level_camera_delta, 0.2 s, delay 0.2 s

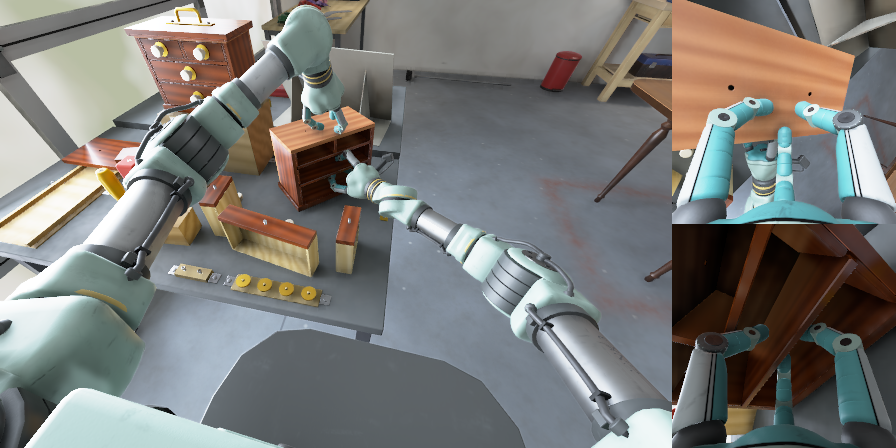R 11 458 639, -54 19 82, 9 98 -17, 36, tips 0 -28 145, 22 13 147, -22 13 146. L -15 329 650, 14 88 45, 26 -47 84, 31, tips 0 23 147, 22 -10 147, -20 -10 146. Base. Head 13 47. Camera 1322, 0 73 68, 100 0 0

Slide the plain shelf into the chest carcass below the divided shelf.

R497493503500500500505t500492504i500500500m500501500 L500510500499500500515t500500500i504490503m491488504 B500500500
